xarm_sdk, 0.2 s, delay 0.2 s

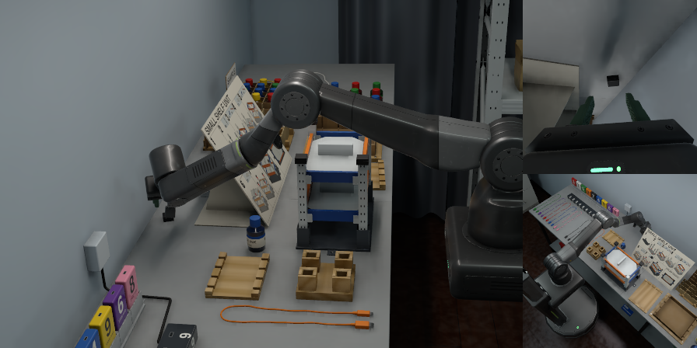R 845 -213 68, 23 -63 -74, 94 35 0, 58. Base. Camera 283 1454 936, 17 -89 -42, -98 -17 -5
arm.set_servo_cartesian([844.7, -213.4, 68.2, -179.9, 42.1, 110.4])
arm.set_gripper_position(446)
base.move(0.0, 0.0, 0.0)

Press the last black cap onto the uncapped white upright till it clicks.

arm.set_servo_cartesian([850.3, -237.1, 52.5, -180.1, 42.1, 110.4])
